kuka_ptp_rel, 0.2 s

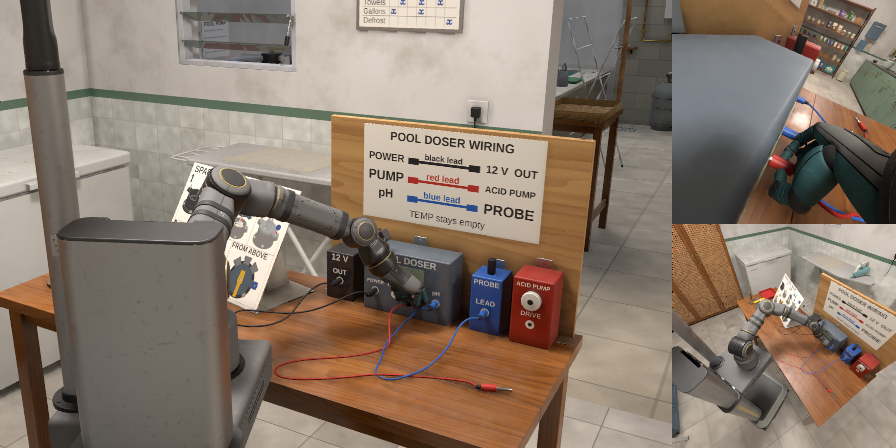R joints -10 69 -62 88 -138 -33 -103, 483 -357 40, 38 -10 -92, -48 -87 -11, 3, tips 13 28 90, 16 49 93, 6 38 53. Torso joints 577. Base. Camera -1041 -353 725, 95 10 -31, 11 -99 0

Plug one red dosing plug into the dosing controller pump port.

PTP_REL {A1 -0.81, A2 -0.14, A3 -0.52, A4 1.12, A5 0.02, A6 -0.25, A7 0.78}
GRIP(3.6)
SET_thumb({thumb_x -0.5, thumb_y -1.6, thumb_z -0.1})
SET_index({index_x -0.2, index_y 2.4, index_z -1.4})
